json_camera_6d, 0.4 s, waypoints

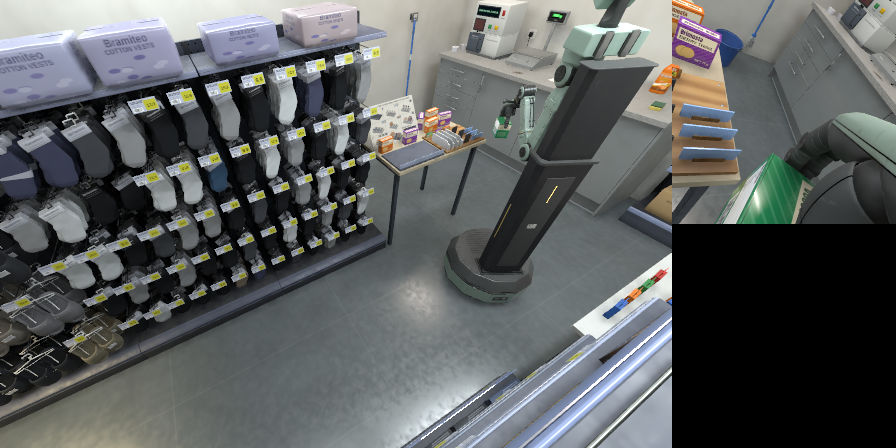R 1095 -669 1803, 7 70 71, 21 -71 67, 101, tips 20 -7 149, 31 113 150, 8 113 150, -14 51 68. Base. Camera 1900, -6 -70 -71
{"arm": {"position": [1.095, -0.669, 1.803], "rotation": [-0.975, -0.104, 0.194, 0.210, -0.708, 0.675], "gripper": 0.101, "thumb": [0.020, -0.007, 0.149], "index": [0.031, 0.113, 0.150], "middle": [0.008, 0.113, 0.150], "ring": [-0.014, 0.051, 0.068]}, "base": [0.000, 0.000, 0.000]}

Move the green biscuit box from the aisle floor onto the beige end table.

{"arm": {"position": [1.095, -0.669, 1.803], "rotation": [-0.976, -0.105, 0.193, 0.210, -0.708, 0.674], "gripper": 0.085, "thumb": [0.020, 0.004, 0.151], "index": [0.030, 0.106, 0.151], "middle": [0.008, 0.109, 0.150], "ring": [-0.014, 0.051, 0.068]}, "base": [0.023, 0.002, 0.171]}
